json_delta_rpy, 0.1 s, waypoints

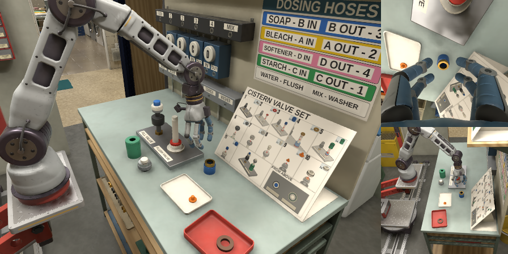R 811 -183 117, 7 -17 -98, 90 44 -2, 45, tips 19 -30 147, 18 31 146, -18 31 147, -18 -30 147. Camera 350 -830 621, 47 73 -49, 84 -54 0

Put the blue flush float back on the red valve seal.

{"arm": {"position": {"x": 12.0, "y": -34.8, "z": -42.0}, "rotation": {"roll": 8.5, "pitch": 3.6, "yaw": 24.1}, "thumb": {"thumb_x": 0.0, "thumb_y": -0.1, "thumb_z": 0.5}, "index": {"index_x": 0.0, "index_y": 0.4, "index_z": 0.2}, "middle": {"middle_x": 0.0, "middle_y": 0.2, "middle_z": 0.0}, "ring": {"ring_x": 0.0, "ring_y": -0.2, "ring_z": 0.1}}}
